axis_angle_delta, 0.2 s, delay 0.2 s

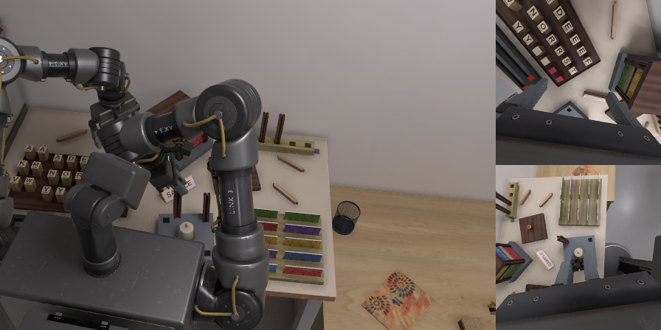R 347 -77 272, 17 -44 -88, -93 -36 0, 17. L 540 150 201, 0 0 -100, 78 -62 0, 110. Base. Camera -410 -260 1266, 65 3 -76, 15 -98 10

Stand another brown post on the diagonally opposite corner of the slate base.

right position: -3.8 2.3 -4.6; rotation: -0.24 -0.04 -0.97 6.2; gripper: 0.0
left position: 0.1 0.0 0.0
base: 0.0 0.0 0.0
